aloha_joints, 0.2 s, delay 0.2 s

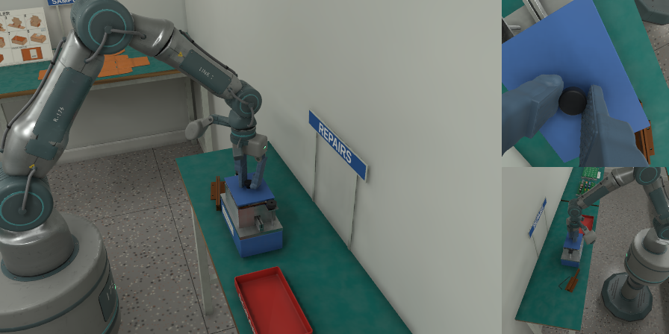R joints -20 30 103 1 47 -36, 536 184 171, -2 1 -100, -82 58 2, 22. Torso joints 195. Base. Camera 438 -901 898, 9 84 -53, 99 -13 -3
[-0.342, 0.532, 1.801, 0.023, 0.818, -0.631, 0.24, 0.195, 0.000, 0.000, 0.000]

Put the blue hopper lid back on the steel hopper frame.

[-0.332, 0.526, 1.830, 0.065, 0.757, -0.673, 0.14, 0.195, 0.000, 0.000, 0.000]
